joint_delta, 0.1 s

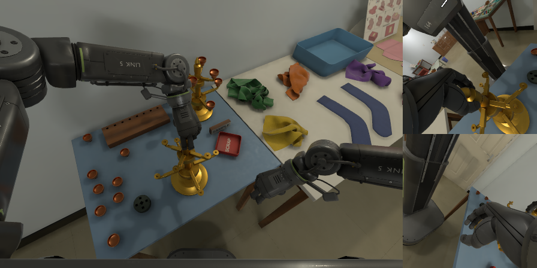R joints 78 71 -114 128 -81 42 116, 293 -181 182, 0 0 -100, -26 97 0, 20, tips 13 23 105, 20 56 105, 5 56 106, -8 34 55, -18 33 50. L joints 98 21 -117 86 -42 75 70, 428 48 269, 0 0 -100, 93 37 0, 22, tips 14 -21 105, 20 -56 105, 5 -56 105, -9 -36 47, -18 -35 43. Torso joints 870. Base. Head 0 54. Camera 127 -1 730, 58 0 -81, 0 -100 0

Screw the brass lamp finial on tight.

R500500500500500500500501t500500500i500500500m500500500r500500500l500500500 L501500499501500499502502t500501500i500498500m500499500r501501501l501500500 B500500500 E501500
